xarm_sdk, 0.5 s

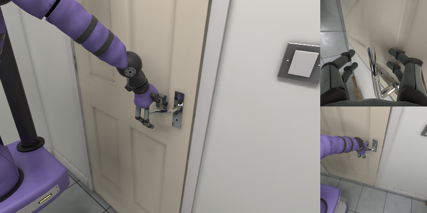R 252 495 979, 0 52 -85, -2 85 52, 77, tips 18 -51 146, 18 43 147, -18 41 147, -18 -50 147. Camera 663 -19 1332, -54 72 -44, 78 62 5
arm.set_servo_cartesian([251.7, 494.8, 979.1, 148.8, 0.5, -179.1])
arm.set_gripper_position(522)
arm.move_thumb(18.4, -50.9, 146.3)
arm.move_index(18.4, 42.5, 146.9)
arm.move_middle(-18.4, 41.0, 147.1)
arm.move_ring(-18.4, -49.9, 146.9)

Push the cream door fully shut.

arm.set_servo_cartesian([251.7, 515.2, 976.8, 150.0, -0.1, -178.0])
arm.set_gripper_position(672)
arm.move_thumb(18.4, -51.4, 146.0)
arm.move_index(18.4, 65.5, 144.0)
arm.move_middle(-18.4, 68.0, 143.4)
arm.move_ring(-18.4, -50.3, 146.9)
